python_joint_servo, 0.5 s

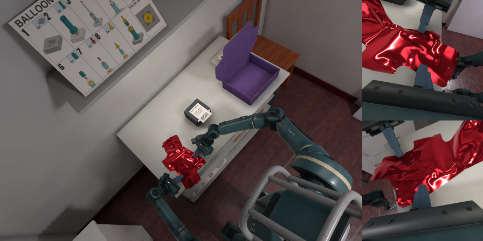R joints 61 31 -87 75 100 -39 -49, 538 -42 16, 17 65 -74, 97 -24 2, 0. L joints 31 12 -13 67 66 -88 97, 517 102 16, -1 -75 -66, -100 2 -1, 0. Torso joints 382. Base. Camera 162 118 1247, 43 -19 -88, -71 -67 -20
right.servo_j([1.073, 0.535, -1.515, 1.302, 1.749, -0.676, -0.854])
right.gripper.move(0.000)
left.servo_j([0.533, 0.214, -0.235, 1.173, 1.144, -1.544, 1.698])
left.gripper.move(0.000)
torso.move(0.382)
base.move(0.000, 0.000, 0.000)

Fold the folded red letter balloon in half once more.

right.servo_j([1.084, 0.612, -1.595, 1.477, 1.587, -0.580, -0.601])
left.servo_j([0.365, 0.178, -0.217, 1.421, 1.026, -1.410, 1.948])
torso.move(0.380)
